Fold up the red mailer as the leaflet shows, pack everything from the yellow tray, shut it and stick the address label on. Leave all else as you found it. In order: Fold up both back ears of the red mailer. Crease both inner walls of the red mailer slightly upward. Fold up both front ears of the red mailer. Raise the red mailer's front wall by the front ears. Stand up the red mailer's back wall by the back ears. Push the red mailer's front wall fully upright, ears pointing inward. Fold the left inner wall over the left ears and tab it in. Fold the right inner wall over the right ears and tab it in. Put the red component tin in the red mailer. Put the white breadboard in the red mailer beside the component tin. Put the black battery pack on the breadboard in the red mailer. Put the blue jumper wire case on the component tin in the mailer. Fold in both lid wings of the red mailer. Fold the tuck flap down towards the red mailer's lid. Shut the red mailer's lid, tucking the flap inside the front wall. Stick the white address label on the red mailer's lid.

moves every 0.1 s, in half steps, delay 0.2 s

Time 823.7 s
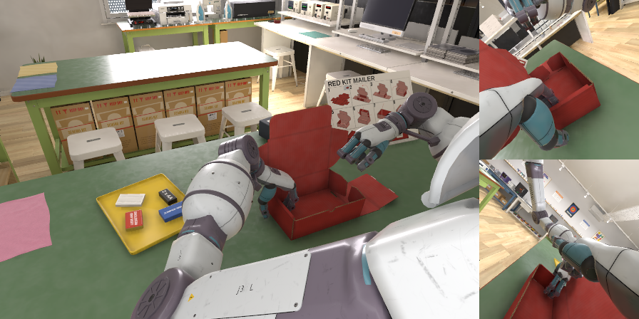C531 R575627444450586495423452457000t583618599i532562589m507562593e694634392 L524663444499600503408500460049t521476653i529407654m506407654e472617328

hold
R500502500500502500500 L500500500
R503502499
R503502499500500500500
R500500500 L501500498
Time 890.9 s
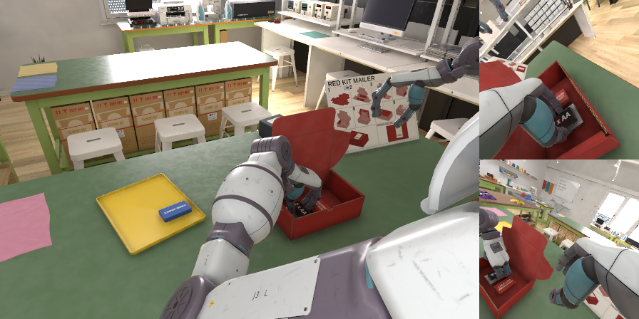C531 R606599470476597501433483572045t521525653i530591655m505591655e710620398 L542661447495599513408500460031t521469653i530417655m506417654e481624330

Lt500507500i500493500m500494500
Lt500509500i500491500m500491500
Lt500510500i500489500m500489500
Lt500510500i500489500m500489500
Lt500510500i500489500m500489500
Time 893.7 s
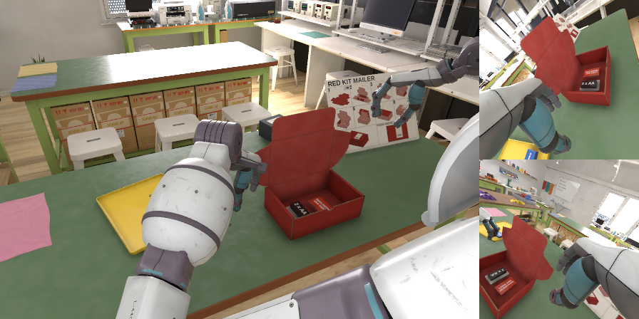C531 R606599469475597501433483572045t521525653i530591655m505591655e710620398 L496635428494600503463501407071t521488653i530396655m506396654e461614300

L397506554499442502500
L398506559501442503500
L399506561500442504500
L401506562500442504500
L404504559500446504500
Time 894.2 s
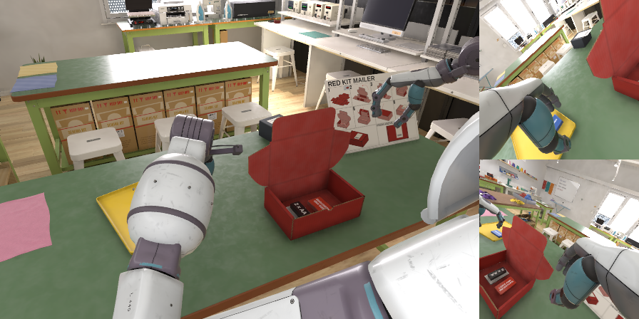C531 R606599470476597501433483572045t521525653i530591655m505591655e710620398 L467636439495600499516500401071t521488653i530396655m506396654e462615304

L415506553500452504500
L443504536500468504500
L473502519500484504500
L491500507501494503500
hold
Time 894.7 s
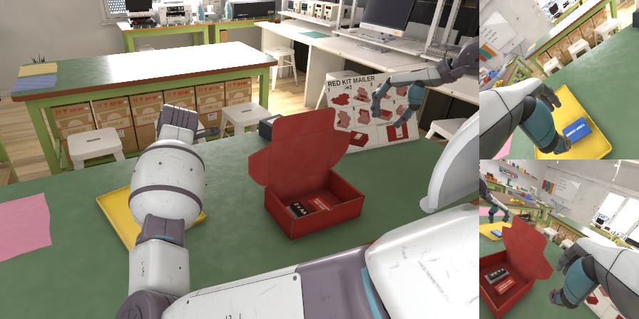C531 R606599470476597501433483572045t521525653i530591655m505591655e710620398 L447638450495600496553499415071t521488653i530396655m506396654e467615319

hold
hold
hold
hold
L496542499
L490584498
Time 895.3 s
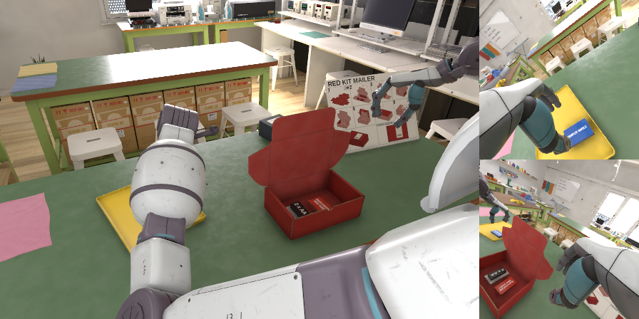C531 R606599470476597501433483572045t521525653i530591655m505591655e710620398 L446638451495600496555500416071t521488653i530396655m506396654e467615320

L491602496e514524480
L492588499e513518484
L496576499e513518488
L501564498
L501538498
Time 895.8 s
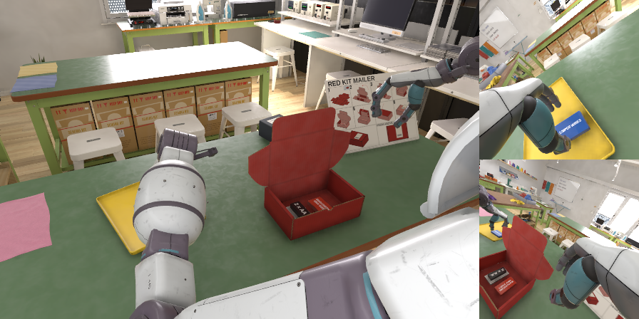C531 R606599470476597501433483572045t521525653i530591655m505591655e710620398 L444655451495600496554500416072t521488653i530396655m506396654e470619317

hold
hold
L500500500
Lt500496500i500501500m500502500
Lt500493500i500505500m500505500
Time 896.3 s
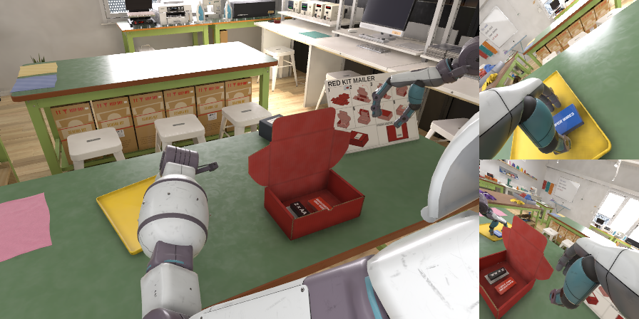C531 R606599469476597501433483572045t521525653i530591655m505591655e710620398 L444664450495600496554500416072t521488653i530396655m506396654e472622316

hold
Lt500496500i500505500m500505500
Lt500497500i500505500m500505500
Lt500497500i500505500m500505500
Lt500497500i500505500m500505500
Lt500496500i500505500m500505500
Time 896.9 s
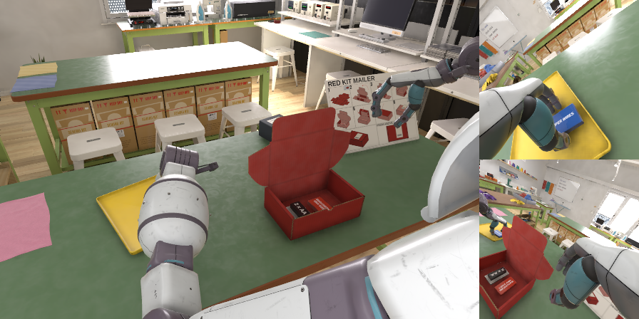C531 R606599470476597501433483572045t521525653i530591655m505591655e710620398 L444664450495600496554500416058t521481653i530402655m506403654e472622316

Lt500496500i500506500m500505500
Lt500496500i500506500m500505500
Lt500501500i500502500m500499500
Lt500495499i500503499m500501499
Lt501488498i500506499m500502499
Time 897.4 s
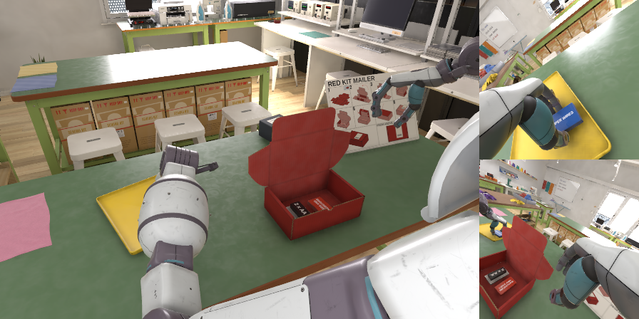C531 R606599470476597501433483572045t521525653i530591655m505591655e710620398 L444664450495600496554500416047t521477654i530410655m506410655e472622316

Lt501484497i500508498m500505499
hold
Li500510498m500506499
hold
hold
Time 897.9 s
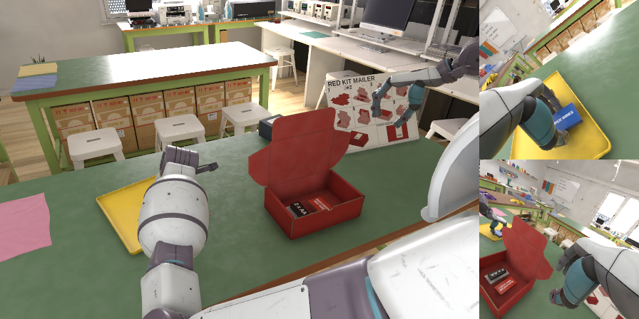C531 R606599470476597501433483572045t521525653i530591655m505591655e710620398 L444664450495600496554500416045t522475653i530410654m506410654e472622316

L500468500
L503434497
L516416491500504500500
L538426480500512500500
L562438468500532500500
L582452455498550499500
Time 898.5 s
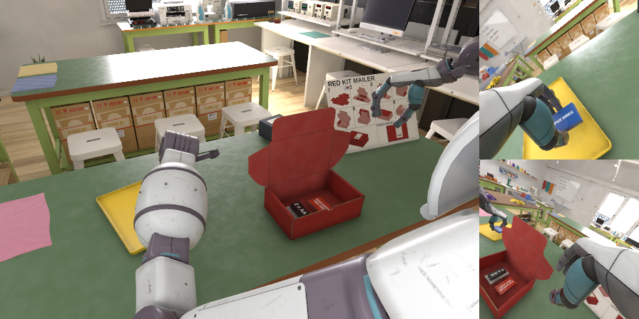C531 R606599470476597501433483572045t521525653i530591655m505591655e710620398 L446651449494600497553500415045t522476653i530411654m506410654e470619316

L598464446498558499500e469480443
L608472444499560497500
L611476441499562497500
L613478441497562497500
L612478449497560497500
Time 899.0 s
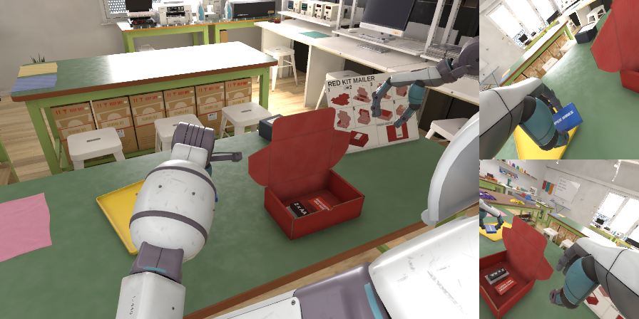C531 R606599469476597501433483572045t521525653i530591655m505591655e710620398 L470640437492600500509501400045t522476653i530411654m505410654e463615303

L614482461498560495500
L615486485500556496500
L617492507499550497500
L621498532497546497500
L622504550497544497500
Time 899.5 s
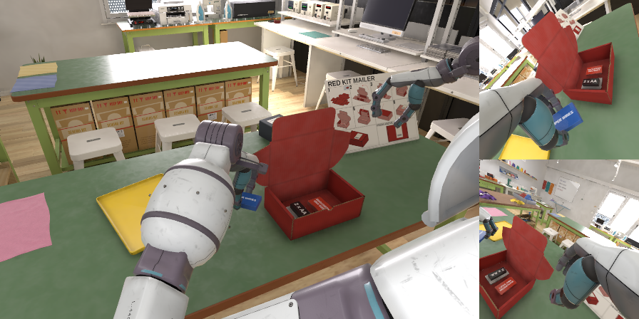C531 R606599469476597501433483572045t521525653i530591655m505591655e710620398 L500635428493600504458500409045t522476653i530411654m505410654e460613299

L621504558499542497500
L620504556501542498500
L621502554501544498500
L619504553501544498500
L609510551500542500500
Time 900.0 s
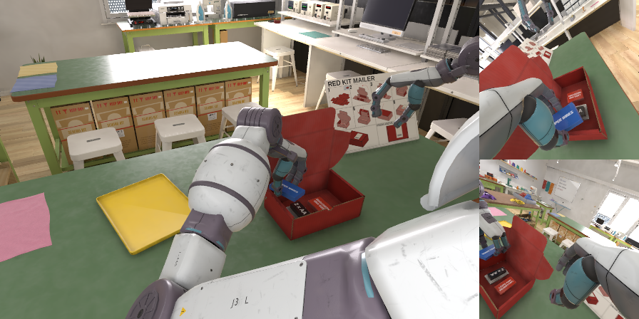C531 R606599470476597501433483572045t521525653i530591655m505591655e710620398 L532636442495600505426500433045t522476653i530411654m505410654e470616323

L596522546500538500500
L570540534501526498500
L548558521501514498500
L522572509
L507574503
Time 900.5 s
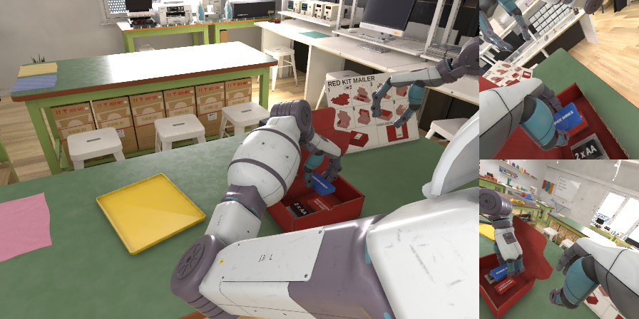C531 R606599470476597500433483572045t521525653i530591655m505591655e710620398 L556643454497600506409499459045t522476653i530411654m505410654e484617346

L498568499
L499556497
L500530500
L500510500
hold
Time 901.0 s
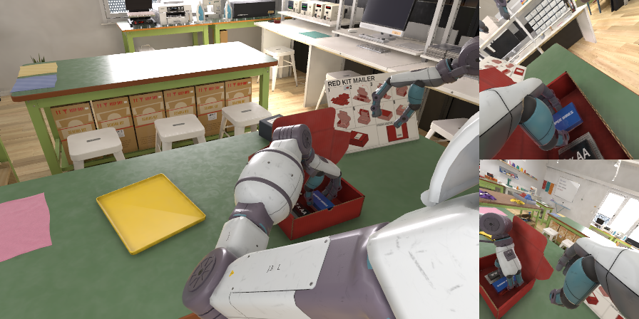C531 R606599470476597501433483572045t521525653i530591655m505591655e710620398 L558660454497600506408500460045t522476653i530411654m505410654e489622344

hold
Lt500493499i500505499m500503499
Lt501500500i500501500m500501500
L500498500t500501500i500499500m500499500
hold
Lt499500500i500499500m500498500
Lt500501500i500499500
Lt500505500i500494500m500495500
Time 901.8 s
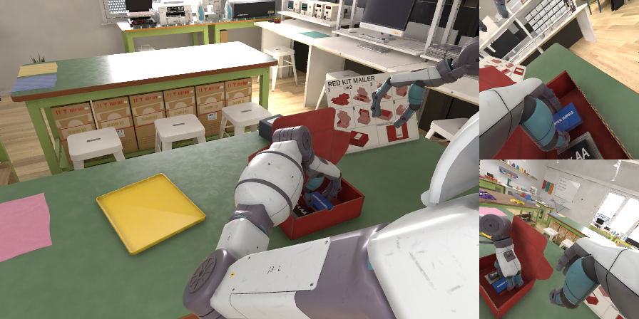C531 R606599470476597501433483572045t521525653i530591655m505591655e710620398 L558660454497600506408500460048t522478653i530409655m505409655e489623343

Lt500506500i500493500m500493500
Lt500504500
Lt500501500
hold
hold
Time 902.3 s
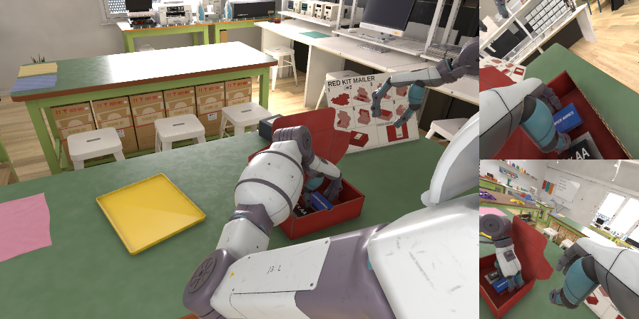C531 R606599470476597501433483572045t521525653i530591655m505591655e710620398 L558660454497600506408500460061t521483653i530402655m505402655e489623343

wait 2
L500486500
L500464500
L500442500
L500432500
L500426500
L500420500
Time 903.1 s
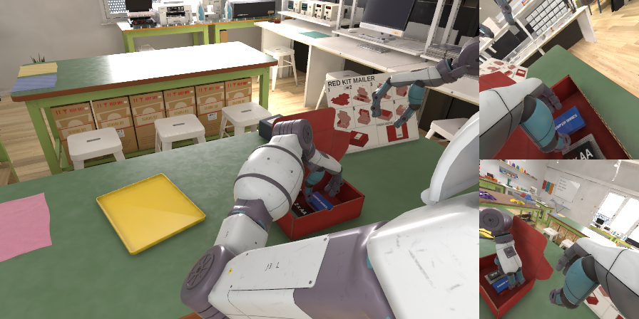C531 R606599470476597501433483572045t521525653i530591655m505591655e710620398 L558653454497600506408500460061t521483653i530402655m505401655e488621345

L500436500
L500468500
L500496500
hold
hold
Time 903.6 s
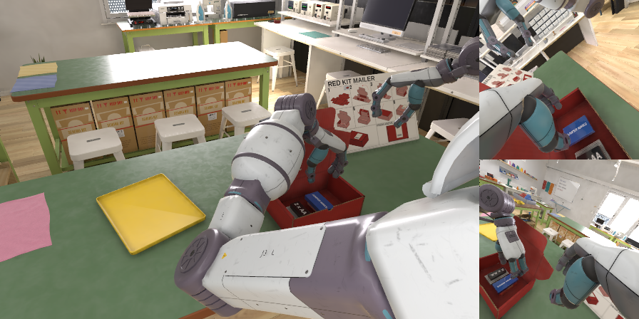C531 R606599469476597501433483572045t521525653i530591655m505591655e710620398 L558637454497600506408500460061t521483653i530402655m505401655e486616349

hold
R500508496510478497500i500501500 L474490485506504502500t500497500i500502500m500502500
R498518493520458493500 L446478468512510503500t500494500i500505500m500505500
R497522490524448492500e521490491 L432472460514512501500
R497522490524448492500e517492494 L432474460513512501500t500496500i500505500m500505500
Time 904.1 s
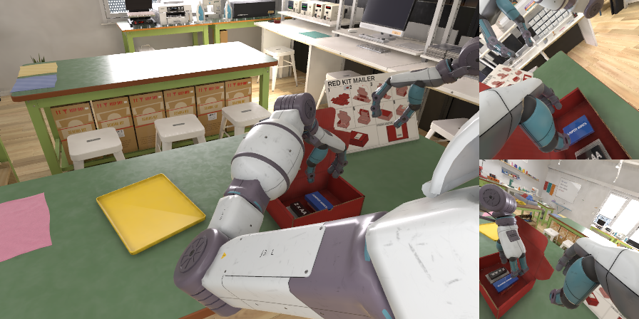C531 R606600469476597502429482568045t521525653i530591655m505591655e711620398 L557637453497600507408500461060t521482653i530402655m505401655e484615348

R498522493524448492500e515488500 L434478461512512503500t500499500i500501500m500501500
R500522494524448492500e514486503 L435476464511512504500t500495499i500504499m500502499
R500522494523448492500e510486506 L435476464511514504500t500499500i500501500m500502500
R499522491523448492500 L433476463512514503500t500498500i500502500
R499522491524448492500 L434476461512512503500t500493500i500505500m500503500
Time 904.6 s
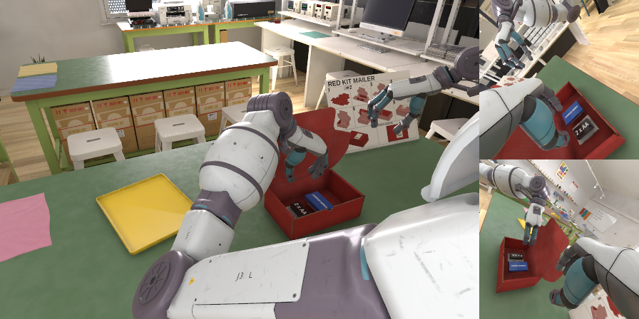C531 R605605468480597514405477522046t521525653i530591655m505591655e716616397 L539629443496598521404502472048t522476653i530408654m505407654e471613333

R499524491524448492500 L434476461512512503500t500500501i500499500m501500500
R500522494523448492500 L435476464512512503500t500502500i500498500m500499500
R500522494523448492500 L434476466512512503500
R500522494523448492500e492492520 L434476466512512503500
R500522496524448492500 L438478467512514503500
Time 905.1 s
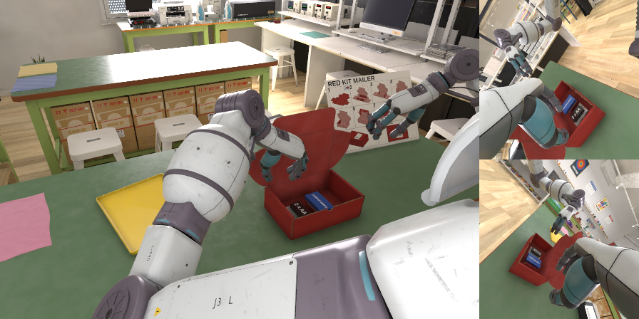C531 R605611466477594525406485471046t521525653i530591655m505591655e717613400 L522622434496594533401502483044t521474653i530410654m506409654e461608318

R497518503523450496500 L443482480514518501500
R494516515519450501500 L450488496518526498500
R491514529515448510500 L460498514519536495500
R487512540512448520500 L467502530520546493500
R486510546510448523500 L472506543523552492500
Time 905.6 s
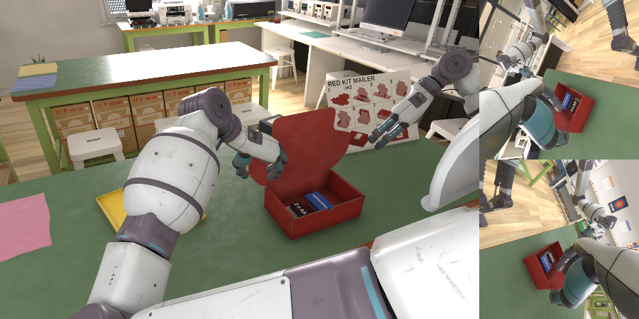C531 R605616466466589531430498429046t521525653i530591655m505591655e714611405 L506617428501589546400502500046t521475653i530409654m506409654e454604305

R485508548510450523500 L475506546523552492500
R484506545509452521500 L478506545521548491500
R484504541508456518500e449488547 L480506539520542493500
R487504527506472511500e475478535 L487506527514528497500
R495502513505486504500e498478521 L495502513506514500500
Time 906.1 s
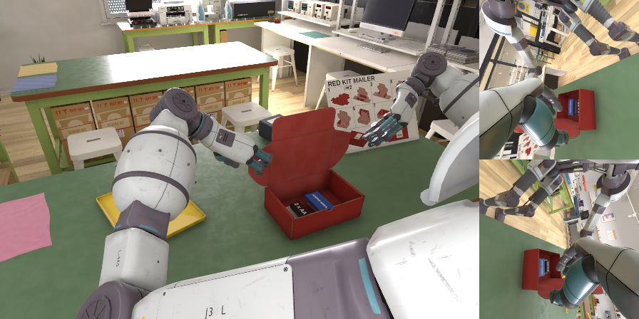C531 R600618477437576516471496404046t521525653i530591655m505591655e701613414 L500617438532576556410505544046t521475653i530409654m506409654e458605317

R501500503e505486509 L500498504502506501500
hold
L500500500
hold
hold
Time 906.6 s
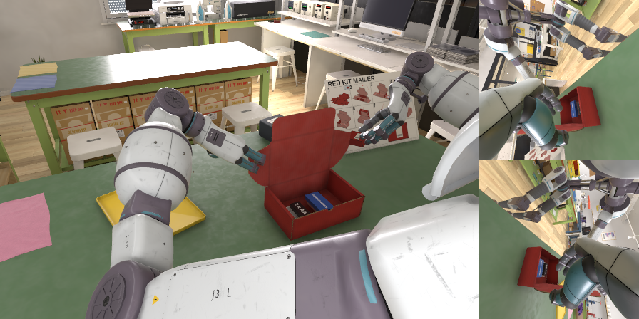C531 R598618480431572508485497401046t521525653i530591655m505591655e698609420 L499618441542572556418503557046t521475653i530409654m506409654e460605324

hold
R484516502t500504500i500496500m500496500 L511516511t500497500i500503500m500503500
R469532503t500506500i500495500m500494500 L522532521t500495500i500504500m500505500
R462542504500498500500i500495500 L525542529500498500500i500504500m500505500
R463540507i500498500m500499500 L522540530502498501500t500496500i500504500m500504500
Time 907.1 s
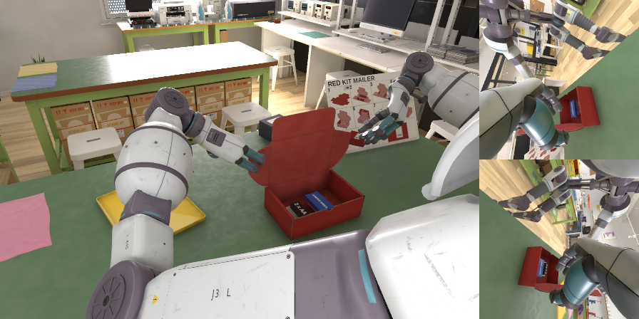C531 R597619481431572509485498401044t521526653i530591655m505590655e697609420 L499619442541572556418503557045t521475653i530410654m506409654e461605324

R462540504502500501500t501509498i500494499m500497499 L524540527t500501500i499500500m501500500e515510517
R465536501t500500499i500499500m500499500 L525536523t500496499i500503499m500501499
R478522500502500501500t500505499i500496499m500497499 L516520515t500499500i500502500m500501500
Rt499497501i500501500m500501500 Lt500498500i500501500
Rt500498501m500501500 Lt500494499i500503500m500502500
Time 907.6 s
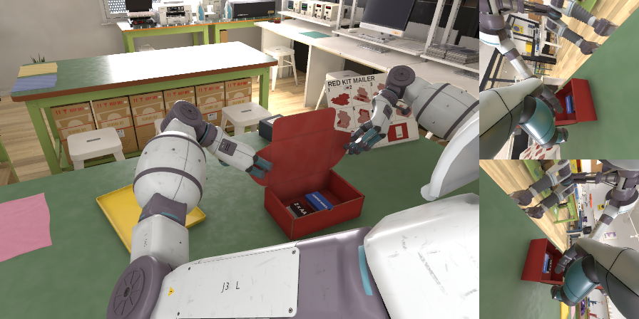C531 R587630482431572508486498401028t522535652i530583654m505584654e689614420 L506629450541572557417503556036t522470653i530414654m506414654e466609329

Lt500500501i500500501m500501500
Lt500498500i500502500m500501500
Lt500503500i500499500m500500501
Rt500503500i500498500m500497500 Lt500498500i500503500m500503500
Rt500505500i500497500m500495500 Lt500497500i500504500m500505500
L500500500m500506499
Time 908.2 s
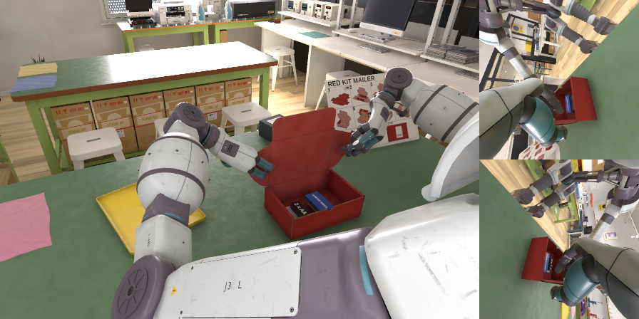C531 R586631482431572509486498401032t521532653i530584654m505585654e689614420 L506630450541572557417503556030t522467653i530417654m506416654e466609330

Rt500504500i500497500m500495500 Lt500497500i500505500m500505500
Rt500504500i500497500m500495500 Lt500497500i500504500m500505500
Rt500504500i500497500m500495500 Li500504500m500504500
Rt500504500i500497500m500495500 Lt499497500i500505500m500505500
Rt500499500i500497500m500495500 Lt499497500m500505500
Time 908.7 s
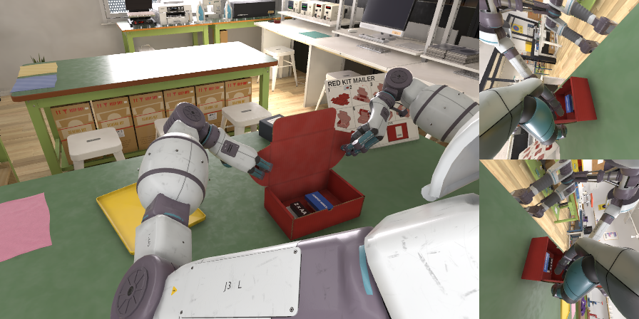C531 R586631482431572509486498401020t522538653i530580654m505577654e689614420 L506630450541572557417503556019t522463653i530423655m506424654e466609330

Ri500497500m500495500 Lt500496500i500505500m500501500
Ri500496500m500495500 Lt500501500i500505500m500499500
Rm500495500 Li500505500
Ri500496501m501500500 Li500505500
Ri500496500 Lt501493499i500503499m500503499
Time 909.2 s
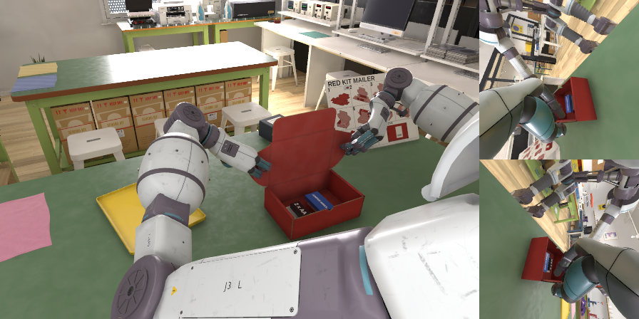C531 R586631482431572509486498401014t521538653i530575654m505570655e689614420 L506630450541572557417502556011t521460653i530430655m506427655e466609330

Ri500495500m500501499 Lt502480494i500509495m500507497
Ri500494500 Lt500500501i500501500m500503500
Ri500495500 Lt500495498i500503499m500504498
Rt500507498i500497498m500498499 Lt501484495i499511496m501508496
Rt501517496i499493496m500495498 Lt503471489i499517492m501510495
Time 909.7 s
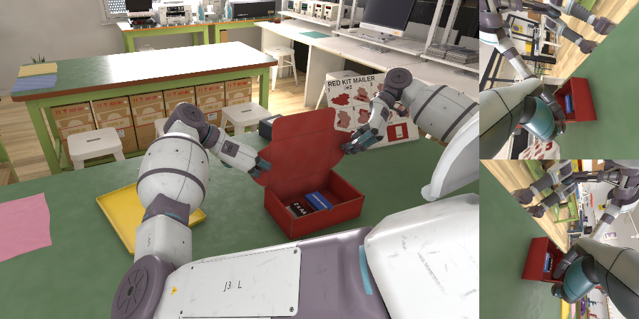C531 R586631482431572509486498401011t521537653i530568655m506570654e689614420 L506630450541572557417503556004t522456652i530437653m506427655e466609330

Lt503473489m501511495
Rm501494497 Lt503473489i499517492
Rt501513495i500493497m501492496 Lm500510495
Rt502516494i500491496m501491496 Li499518492m500510496
Rt502518493i500489495m500490496 Lt505474490m500508497
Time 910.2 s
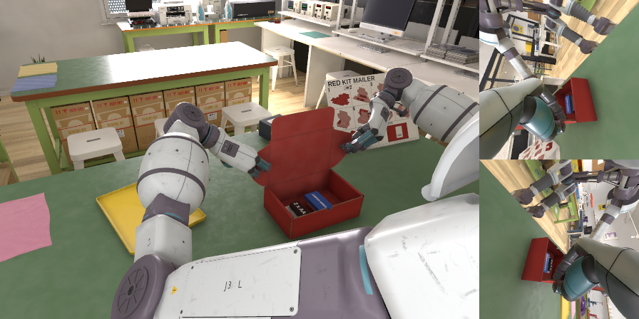C531 R586631482431572509486498401002t522544652i529563652m505570654e689614420 L506630450541572556417503556000t521455652i530438653m507430654e466609330

Rt502521492i499488494m500490495
Rt503524491i499486494m501489495 L500500500
R501500498500504500500 L501500498500496500500
R501500487500516500500t503525490i500485493m501488494 L510500491499484502500
R501500475500530500500t503526490i500484493m500488495 L520500482501470503500
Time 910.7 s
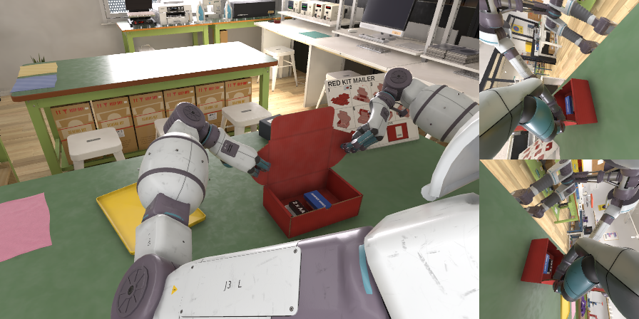C531 R586631482431572509486498401000t521545652i529562652m505569654e689614420 L506630450541572556417503556000t520455652i529439653m506432653e466609330

R501498466500536500500 L527500476502462501500
R497498464500538500500 L530500478502462501500
R495498468502538501500 L529500481502462501500
R492500471502538501500 L530502484502462501500
R489500472501538503500 L531502486503464499500
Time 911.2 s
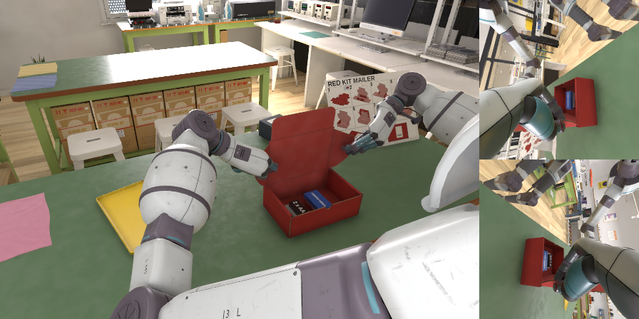C531 R586631476436572525462499407000t520545652i526561652m505567654e698618411 L510630447524572565406501534000t521455652i529439653m506433653e465614317

R488500471501538503500 L532500489503464499500
R487500473503536503500 L531502493502464501500t504473489i500519491m500504498
R484500474503536503500i503484492m501492496 L530502495504462501500
R483502478503536503500 L531502497504462501500
R483502478503536503500 L531502497504464501500
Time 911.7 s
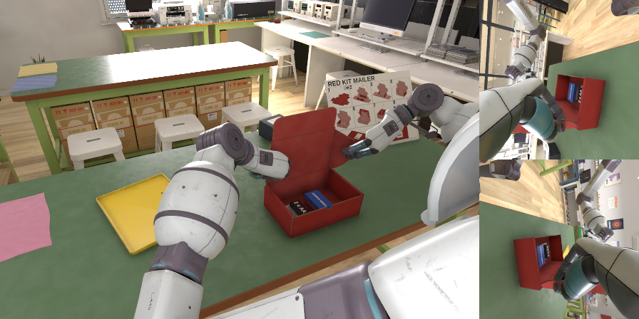C531 R584631470448572547433500425000t520545652i526562653m505565653e707623398 L516630444501572570400500501000t521455652i529438654m506434653e466619306

R480502479505536504500 L530504499506464502500
R480504479507536505500 L530506501508464501500
R480504479509536506500t503526490i503482492 L531506504510464502500
R481506482509536506500 L529508503511464504500
R483510483510534506500 L526510499513466505500
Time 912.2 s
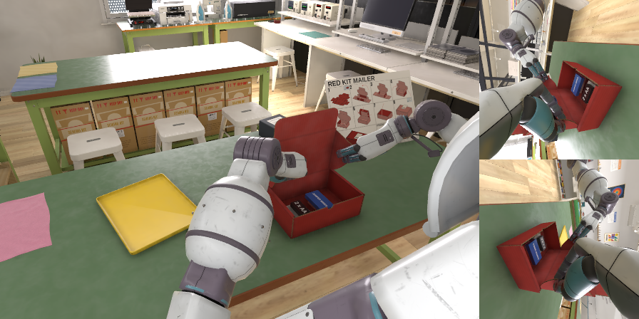C531 R580632465465569564413500451000t520545652i526562653m505565653e706630387 L523631444477569569405500468000t522455652i530438654m506434653e474627301

R486514480514528508500 L523514496517472505500
R494520478523518511500 L519520490524482509500
R502526477532506512500 L517526485531492514500
R507532477535502514500 L514530482535498516500
R508534480537500515500 L511532483535500516500
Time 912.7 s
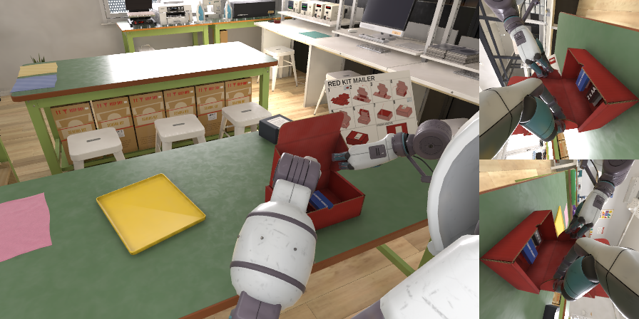C531 R577634461478558578403497476000t521545652i528562653m505564653e697643367 L528633443457558569417504445000t522455652i530438654m506434653e493641295

R507538481538500513500 L509536482534500518500i499520490m500502499
R508540484536500512500 L508538484536500518500
R508540486535500514500 L506538485537500516500
R507538488534500513500 L504536489535500516500
R505528493523500507500i501482491m501494497 L503526493522500511500
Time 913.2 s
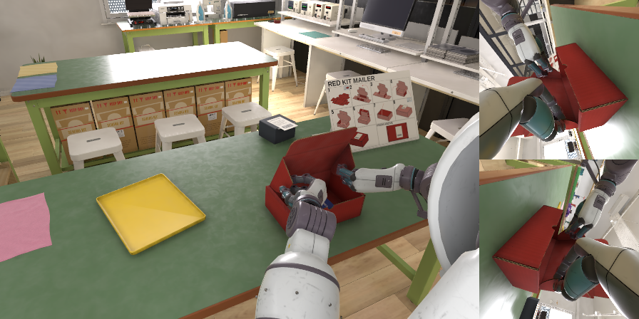C531 R579640457473528592404491475000t521545652i528562653m505564653e706643346 L530640439450529582416509446000t522455652i529438654m506434653e505647275

hold
hold
R500504500i503481490
hold
Rt501514495i502489495m500497498
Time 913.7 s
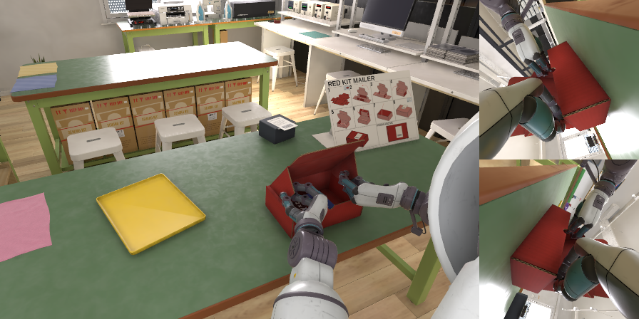C531 R580644455471511595404489473000t520545652i526562653m506564653e709641342 L531644437449512585415512448000t521455652i529438654m506434653e514650267

Rt499501500i498498500m500499500
Rt499500500i497501500m500501500
Rt499500500 Lt503474489i500521489m500501499
Rt500500499i499501499m500501499
Ri499501500m500502500
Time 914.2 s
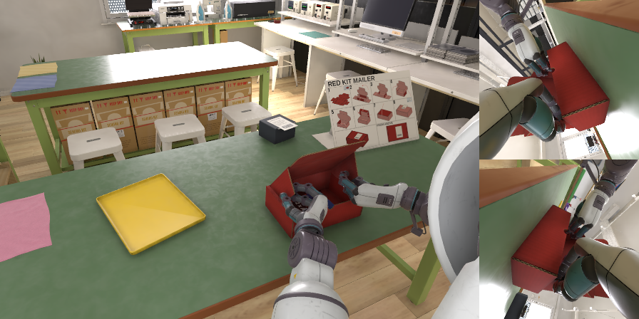C531 R580644455472511595404489473001t520543653i527563653m506565653e709641342 L531644437449512585415512448000t521455652i529438654m506434653e514650267

Rt501497499i499505500m500505500
Rt501492500i500513501m500511501
Rt502488500i502516501m500514501
Rt502485500i503516501m500514501
Rt502486501i503514501m500513501
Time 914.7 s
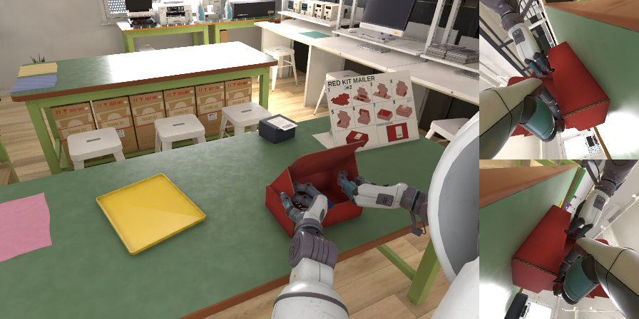C531 R580645455472511595404490473012t520538652i525569653m506571653e709641342 L531644437449512585415512448000t521455652i529438654m506434652e514650267

Rt500490501i502512501m500512501
Ri502510500m500510500 Lm500501500
Rt500499500i501506500
Rt500501500
hold
